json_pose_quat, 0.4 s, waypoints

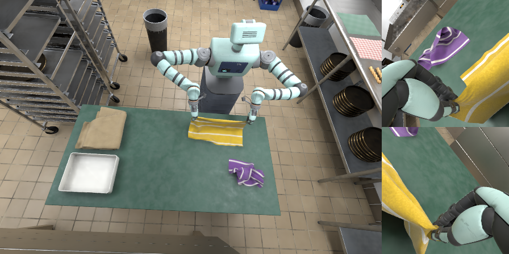R 478 -276 137, 1 0 -100, 100 3 1, 0, tips 12 32 105, 18 43 106, 4 42 106. L 498 91 137, 0 0 -100, -100 5 0, 0, tips 13 -32 105, 18 -43 106, 5 -42 105. Base. Camera 1022 -376 1147, -43 7 -90, 2 100 7
{"right": {"position": [0.478, -0.276, 0.137], "rotation": [0.002, 0.696, 0.719, 0.003], "gripper": 0.000, "thumb": [0.012, 0.032, 0.105], "index": [0.018, 0.043, 0.106], "middle": [0.004, 0.042, 0.106]}, "left": {"position": [0.498, 0.091, 0.137], "rotation": [0.000, -0.689, 0.725, -0.003], "gripper": 0.000, "thumb": [0.013, -0.032, 0.105], "index": [0.018, -0.043, 0.106], "middle": [0.005, -0.042, 0.105]}, "base": [0.000, 0.000, 0.000]}

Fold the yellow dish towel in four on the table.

{"right": {"position": [0.458, -0.275, 0.122], "rotation": [0.000, 0.695, 0.719, 0.002], "thumb": [0.015, 0.056, 0.096], "index": [0.016, 0.027, 0.098], "middle": [0.004, 0.034, 0.102]}, "left": {"position": [0.477, 0.093, 0.121], "rotation": [-0.001, -0.688, 0.725, -0.001], "thumb": [0.015, -0.053, 0.096], "index": [0.016, -0.028, 0.099], "middle": [0.004, -0.036, 0.102]}}
